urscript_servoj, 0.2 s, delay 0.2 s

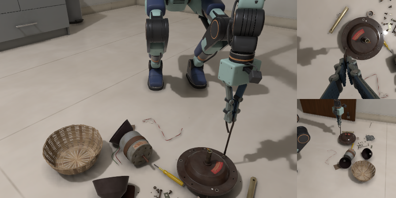R joints -15 83 -16 74 39 26 139, 579 42 215, 5 1 -100, 31 -95 0, 4. Torso joints 5. Camera 1139 -259 636, -85 7 -53, 8 100 0
servoj([-0.2536, 1.4472, -0.2725, 1.2918, 0.6775, 0.4453, 2.4330])
rq_move(247)
set_torso([0.005])

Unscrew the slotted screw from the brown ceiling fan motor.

servoj([-0.2598, 1.4498, -0.2722, 1.2925, 0.6684, 0.4379, 2.4176])
rq_move(255)
